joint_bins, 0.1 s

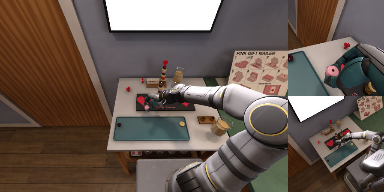R joints 69 25 75 129 35 23 -51, 414 134 137, -20 37 -91, 87 49 0, 10, tips 13 24 105, 12 56 105, 6 38 54. Torso joints 548. Base. Head -1 50. Camera 17 157 697, 65 -1 -76, -1 -100 0

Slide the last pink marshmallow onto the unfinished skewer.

130 123 123 120 128 133 136 0 128 128 128 128 128 128 128 128 128 128 128 128 128 128 128
